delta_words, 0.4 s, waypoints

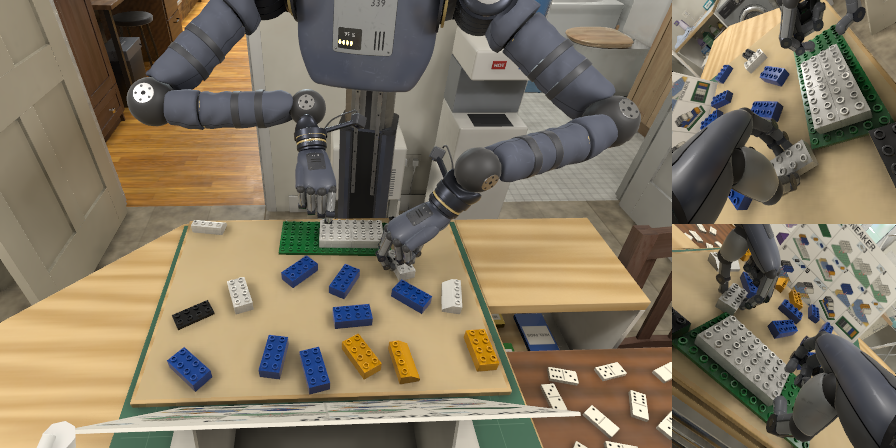R -13 564 684, 2 99 -15, 18 -15 -97, 19, tips 16 23 107, 17 70 108, 6 44 74, -10 40 66, -21 39 59. L 133 584 586, 0 100 0, 96 0 27, 25, tips 15 -26 124, 23 -67 125, 7 -66 125, -11 -42 56, -22 -42 51. Base. Camera 618, 1 65 76, 100 -2 0

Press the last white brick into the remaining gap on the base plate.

R left 38 up 7 near 47 ccw 26 open 1t500500500i500500500m500500500r500500500l501499499 L left 24 up 32 away 10 ccw 8 tipright 1 close 15t504462484i499518494m499519491r500500500l501501501 B500500500
